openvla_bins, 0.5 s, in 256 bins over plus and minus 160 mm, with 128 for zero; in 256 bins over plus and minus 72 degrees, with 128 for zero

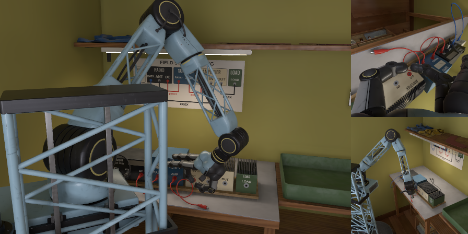R 70 260 1239, -46 65 61, -74 -65 14, 5, tips 0 -16 157, 30 125 156, 0 12 159, -30 125 157. Base. Camera 636, 1 -97 -24

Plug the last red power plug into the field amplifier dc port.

146 137 113 126 75 88 46 128 124 128 128 128 128 128 132 128 128 128 128 128 128 128
